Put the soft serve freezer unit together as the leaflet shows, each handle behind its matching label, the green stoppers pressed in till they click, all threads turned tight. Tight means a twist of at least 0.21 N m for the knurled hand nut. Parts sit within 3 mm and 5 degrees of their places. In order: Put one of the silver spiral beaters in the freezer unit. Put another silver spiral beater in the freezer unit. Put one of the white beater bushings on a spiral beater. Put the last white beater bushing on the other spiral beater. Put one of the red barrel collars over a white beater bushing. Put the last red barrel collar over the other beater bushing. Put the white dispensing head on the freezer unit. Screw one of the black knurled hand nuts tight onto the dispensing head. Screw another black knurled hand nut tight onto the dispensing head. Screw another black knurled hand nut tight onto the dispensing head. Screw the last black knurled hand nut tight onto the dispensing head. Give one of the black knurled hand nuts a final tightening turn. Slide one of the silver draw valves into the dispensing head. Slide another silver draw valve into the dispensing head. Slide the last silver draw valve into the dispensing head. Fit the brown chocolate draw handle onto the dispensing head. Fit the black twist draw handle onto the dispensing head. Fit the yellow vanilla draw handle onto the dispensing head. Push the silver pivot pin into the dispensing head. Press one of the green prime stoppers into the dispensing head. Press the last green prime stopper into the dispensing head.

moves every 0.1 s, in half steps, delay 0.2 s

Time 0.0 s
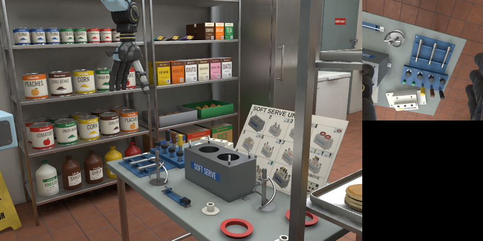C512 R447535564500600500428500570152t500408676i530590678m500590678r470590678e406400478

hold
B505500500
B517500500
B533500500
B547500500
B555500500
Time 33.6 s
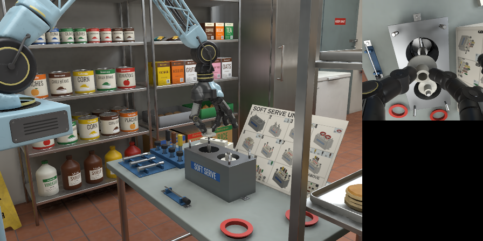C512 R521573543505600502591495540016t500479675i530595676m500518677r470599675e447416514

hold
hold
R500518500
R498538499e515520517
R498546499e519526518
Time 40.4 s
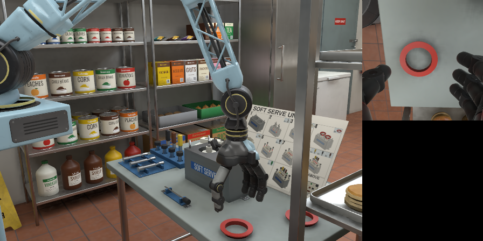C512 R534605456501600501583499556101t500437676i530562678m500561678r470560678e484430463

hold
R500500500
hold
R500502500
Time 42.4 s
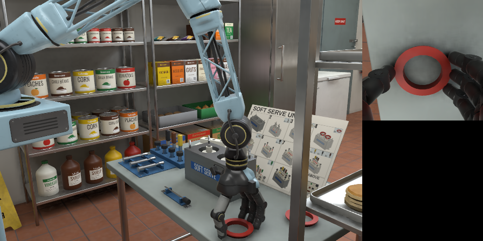C512 R534623455501600500582499557088t500444676i530548678m500555678r470548678e493444460

R500498500i500497500m500487500r500496500
R500480500
R499452502
R500416506
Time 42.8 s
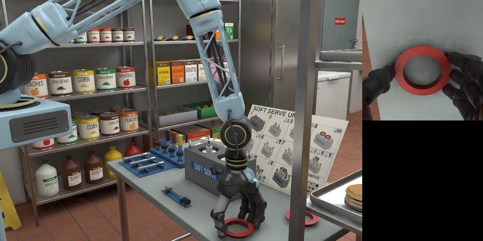C512 R534622455501600500582499557087t500444676i530547678m500554678r470547678e493444461

R499390513
R501378526
R500378543
R504390568499502502500e431432561
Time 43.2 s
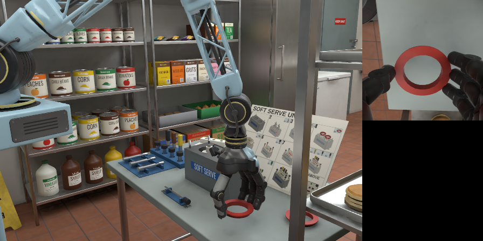C512 R534605457502600500582498557087t500444676i530547678m500554678r470547678e486432462

R504406588e436448570
R505430609e449468575
R505452620e462486575
R506472629e472500577
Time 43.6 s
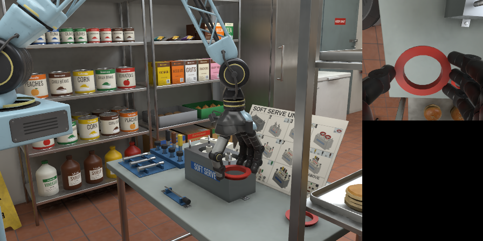C512 R534583471502600500583498556087t500444676i530547678m500554678r470547678e472417472

R507484631e479510576
R507490631e482514573
R506494627e486518568
R504500611e490522558
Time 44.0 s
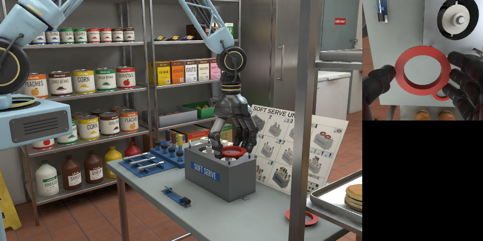C512 R536577497501600500583499556087t500444676i530547678m500554678r470547678e465416488

R504506589e494522547
R503514559e502520533
R502518533e505516519
R499512513
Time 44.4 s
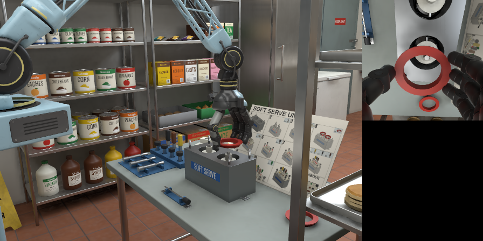C512 R537578518501600500583499556087t500444676i530547678m500554678r470547678e463420501

hold
R500498500
hold
R501502498
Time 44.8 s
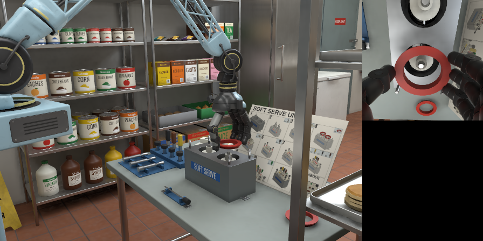C512 R537580521501600500583499556087t500444676i530547678m500554678r470547678e463422503

R501512498
R499526497
R499534497
R500534496
R499528497503500499500
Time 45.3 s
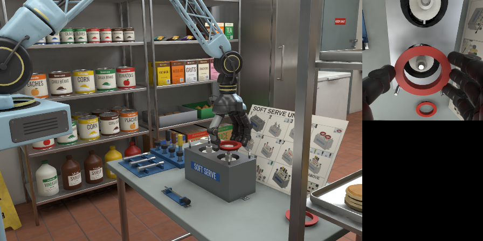C512 R537583521501600500583499556087t500444676i530547678m500554678r470547678e465424504

R498522499
R498516499
R500512500
R500508500
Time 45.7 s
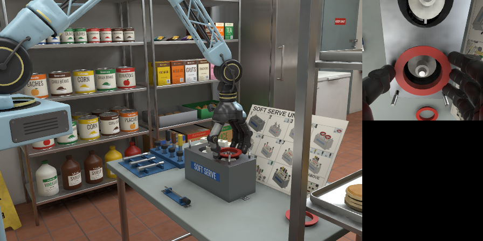C512 R537589521501600501583498556087t500444676i530547678m500554678r470547678e468427503

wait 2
Rt500506500i500498500m500494500r500498500
Rt500499500i500499500m500499500r500499500
Ri500501500m500501500r500501500
Rt500499500
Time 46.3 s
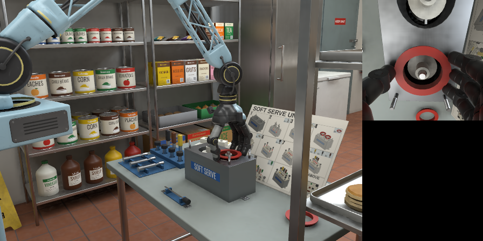C512 R537590521501600501583499556089t500443676i530548678m500555678r470547678e468428504

Ri500502500m500501500r500502500
Rt500499500i500502500m500501500r500502500
Rt500495500i500506500m500505500r500506500
Rt500491500i500511500m500508500r500513500
Rt500490500m500506500r500512500
Rt500496500r500511500
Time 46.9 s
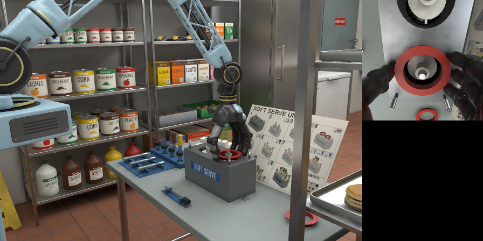C512 R537590521501600501583498556092t500442676i530551678m500558678r470550678e468428504

Rm500499500r500506500
Rt500501500m500498500
Rt500501500r500499500
Rt500501500m500498500r500497500
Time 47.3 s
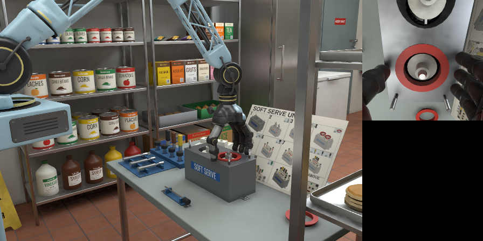C512 R537590521501600501583498556104t500435676i530560678m500562678r470564678e468428504

hold
Rt500502500r500499500
Rt500503500i500499500
R500486500t500506500i500498500m500498500r500498500
R500462500t500507500i500497500m500497500r500497500
R513440484500512500500t500504500i500498500m500498500r500498500
R538432459500532500500t500499500i500502500m500501500r500501500
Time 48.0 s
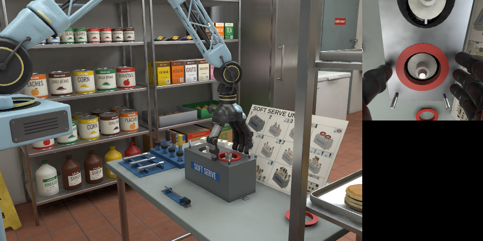C512 R537589521501600501583498556098t500439676i530559678m500560678r470561678e468428503

R563456432499542502500t500494500i500505500m500504500r500503500
R582496412499538502500t500493500i500506500r500504500
R587536403499530502500i500504500
R590556402500526500500
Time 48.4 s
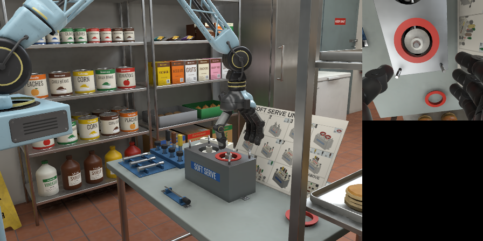C512 R546578511501600500593499538100t500438676i530561678m500561678r470561678e466423500

R588562406500526500500
R588564406500524500500e569578467
R586566407501522498500
R585568409499522497500
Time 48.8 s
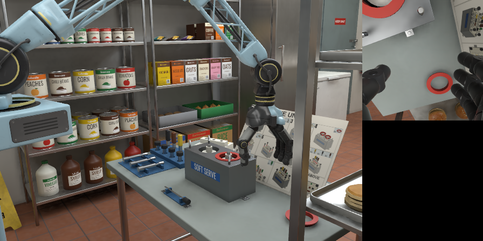C512 R564589491500600500598500519104t500435676i530563678m500563678r470563678e480435493

R576564416499522497500
R566562429501522498500
R548554448501522498500
R529542469499520497500
